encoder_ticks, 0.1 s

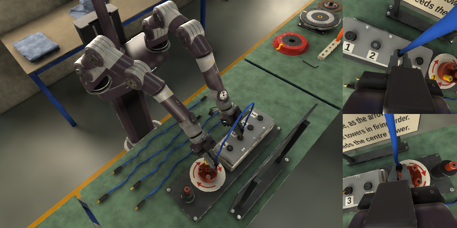R joints -19 45 57 38 -109 20 127, 668 -55 162, 76 -7 -65, -10 -100 0, 14. L joints -7 46 36 64 -92 9 106, 646 154 155, 57 9 -81, 17 -98 2, 15. Torso joints 872. Base. Camera 875 -389 1066, -48 35 -81, 68 72 -9
1832,2556,2697,2482,806,2271,3489,14,1970,2577,2453,2771,1004,2149,3256,15,872,0,0,2048

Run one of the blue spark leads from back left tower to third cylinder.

1832,2568,2698,2469,802,2271,3493,0,1971,2581,2465,2756,998,2149,3261,0,872,0,0,2048
